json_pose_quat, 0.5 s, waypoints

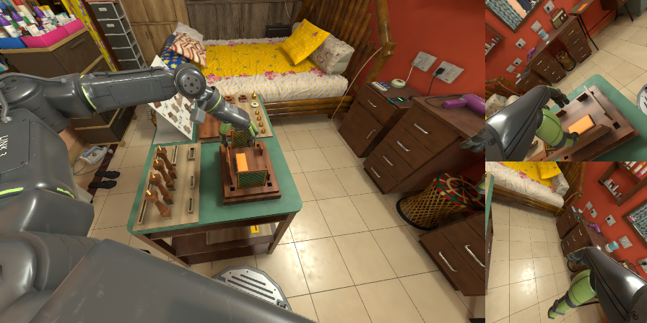R 409 -321 1118, 0 0 -100, 96 -26 0, 96, tips 15 -12 123, 21 106 124, 4 106 125, -13 107 122, -28 104 102. L 459 159 981, 1 1 -100, -41 91 0, 60, tips 15 -9 124, 23 -84 126, 6 -84 125, -10 -40 67, -21 -39 60. Base. Head 18 50. Camera 95 23 1354, 61 20 -77, 31 -95 0
{"right": {"position": [0.409, -0.321, 1.118], "rotation": [0.003, -0.795, -0.607, 0.000], "gripper": 0.096, "thumb": [0.015, -0.012, 0.123], "index": [0.021, 0.106, 0.124], "middle": [0.004, 0.106, 0.125], "ring": [-0.013, 0.107, 0.122], "little": [-0.028, 0.104, 0.102]}, "left": {"position": [0.459, 0.159, 0.981], "rotation": [0.007, -0.207, 0.978, 0.001], "gripper": 0.060, "thumb": [0.015, -0.009, 0.124], "index": [0.023, -0.084, 0.126], "middle": [0.006, -0.084, 0.125], "ring": [-0.010, -0.040, 0.067], "little": [-0.021, -0.039, 0.060]}, "base": [0.000, 0.000, 0.000], "head": [0.314, 0.874]}

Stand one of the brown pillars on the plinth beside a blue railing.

{"right": {"position": [0.409, -0.320, 1.118]}, "left": {"position": [0.411, 0.347, 1.011], "rotation": [-0.004, -0.218, 0.976, 0.004], "gripper": 0.061, "index": [0.024, -0.085, 0.126], "ring": [-0.011, -0.040, 0.066]}}
